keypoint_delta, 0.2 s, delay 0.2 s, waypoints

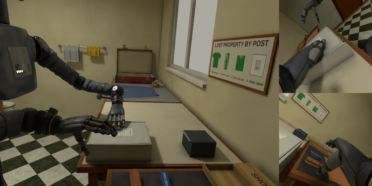R -114 294 534, 67 74 3, 74 -67 5, 96, tips 15 -12 123, 21 106 124, 4 107 125, -13 107 122, -28 104 102. L -112 406 861, 6 98 -21, -3 21 98, 32, tips 56 -104 74, 27 -146 94, 4 -157 98, -18 -147 95, -39 -120 89. Base. Camera 442, 1 23 97, 100 -5 0

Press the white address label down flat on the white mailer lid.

R501500499500501502499501502t499499500i500500500m500500499r500499500l500500500 L502507499496497491495505520t500500500i500504505m500506507r500500501l499498497
